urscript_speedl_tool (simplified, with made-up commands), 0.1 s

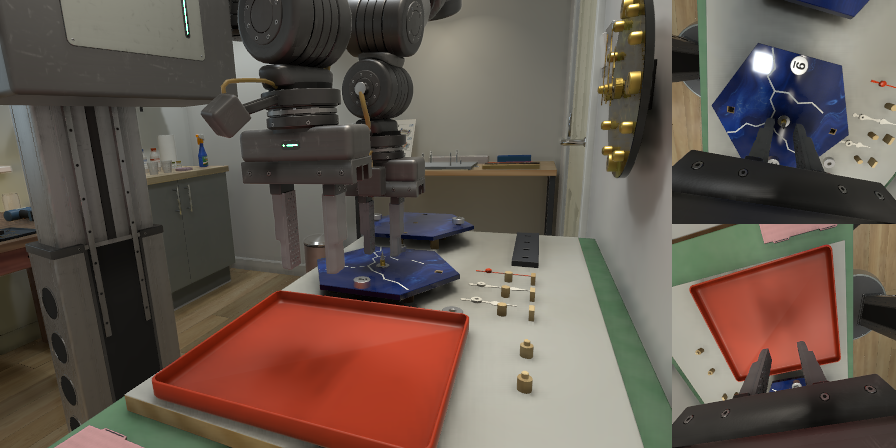R -28 118 382, 1 100 0, -91 0 42, 37. L 57 163 563, 0 100 0, 90 0 -43, 27. Base. Camera 234, -1 22 97, 100 5 0

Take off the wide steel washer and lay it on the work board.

right: speedl(in_tool([0.000, 0.000, 0.000, 0.00, 0.00, 0.00]), a=5)
right: rq_move(170)
left: speedl(in_tool([0.002, -0.005, 0.042, 0.00, 0.00, 0.00]), a=5)
left: rq_move(195)
set_base([0.000, 0.000, 0.00])
